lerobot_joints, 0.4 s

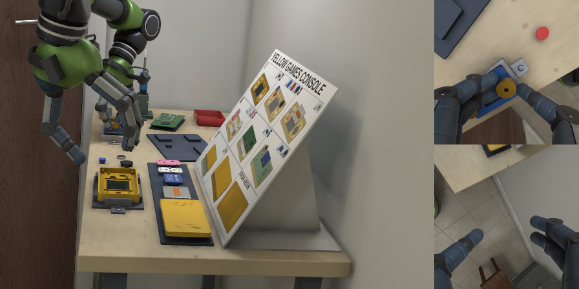R joints -12 -5 105 9 -112 13, 455 -121 189, 44 10 -89, 90 -3 44, 59, tips 0 -38 145, 12 38 147, -12 38 147. L joints 66 15 56 2 -110 3, 235 561 45, 0 1 -100, -36 -93 -1, 23, tips 0 21 145, 12 -20 146, -12 -19 146. Torso joints 832. Base. Camera 761 -966 443, -17 95 -26, 97 20 9
{"right_j1.pos": -12.4, "right_j2.pos": -5.2, "right_j3.pos": 105.4, "right_j4.pos": 9.1, "right_j5.pos": -112.5, "right_j6.pos": 13.4, "right_grip.pos": 47, "right_thumb_x.pos": 0.0, "right_thumb_y.pos": -38.5, "right_thumb_z.pos": 145.1, "right_index_x.pos": 11.5, "right_index_y.pos": 37.9, "right_index_z.pos": 146.6, "right_middle_x.pos": -11.5, "right_middle_y.pos": 37.9, "right_middle_z.pos": 146.6, "left_j1.pos": 66.1, "left_j2.pos": 14.6, "left_j3.pos": 55.9, "left_j4.pos": 1.8, "left_j5.pos": -109.8, "left_j6.pos": 2.9, "left_grip.pos": 18, "left_thumb_x.pos": 0.0, "left_thumb_y.pos": 20.9, "left_thumb_z.pos": 144.7, "left_index_x.pos": 11.5, "left_index_y.pos": -19.8, "left_index_z.pos": 145.8, "left_middle_x.pos": -11.5, "left_middle_y.pos": -19.1, "left_middle_z.pos": 145.8, "t1.pos": 831.6, "forward.pos": 0.0, "left.pos": 0.0, "turn_left.pos": 0.0}

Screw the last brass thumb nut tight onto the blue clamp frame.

{"right_j1.pos": -12.4, "right_j2.pos": -5.2, "right_j3.pos": 105.3, "right_j4.pos": 9.0, "right_j5.pos": -112.5, "right_j6.pos": 13.3, "right_grip.pos": 47, "right_thumb_x.pos": 0.0, "right_thumb_y.pos": -38.8, "right_thumb_z.pos": 145.1, "right_index_x.pos": 11.5, "right_index_y.pos": 38.8, "right_index_z.pos": 146.4, "right_middle_x.pos": -11.5, "right_middle_y.pos": 38.8, "right_middle_z.pos": 146.4, "left_j1.pos": 74.3, "left_j2.pos": 8.3, "left_j3.pos": 64.3, "left_j4.pos": 32.0, "left_j5.pos": -96.6, "left_j6.pos": 52.2, "left_grip.pos": 22, "left_thumb_x.pos": 0.0, "left_thumb_y.pos": 23.1, "left_thumb_z.pos": 145.8, "left_index_x.pos": 11.5, "left_index_y.pos": -22.0, "left_index_z.pos": 146.8, "left_middle_x.pos": -11.5, "left_middle_y.pos": -21.4, "left_middle_z.pos": 146.8, "t1.pos": 831.6, "forward.pos": -0.2, "left.pos": -0.1, "turn_left.pos": 0.0}
